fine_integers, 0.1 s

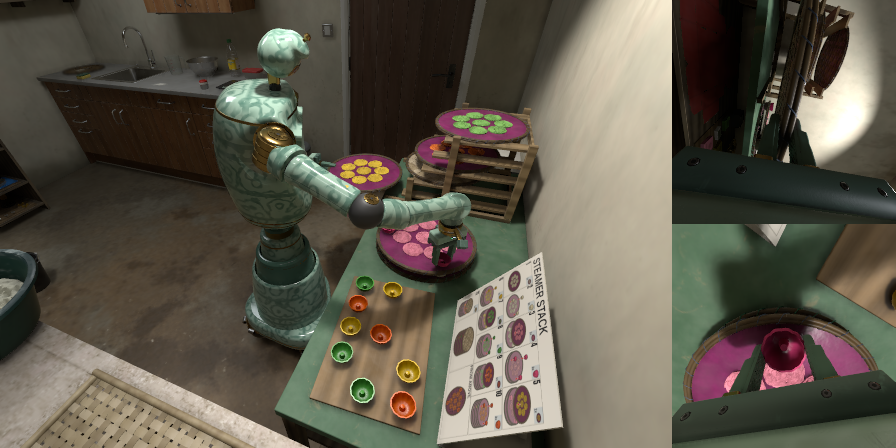R 573 -349 79, 0 -1 -100, -95 -31 0, 49. L 260 327 73, 90 -44 3, -3 0 100, 14. Base. Camera 193 -1078 837, 4 78 -62, 100 -8 -4
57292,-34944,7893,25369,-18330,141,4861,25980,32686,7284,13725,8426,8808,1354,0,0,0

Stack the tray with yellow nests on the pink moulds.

57231,-35057,6884,25365,-18334,136,3890,25986,32654,7419,13572,8332,8866,0,0,0,-2
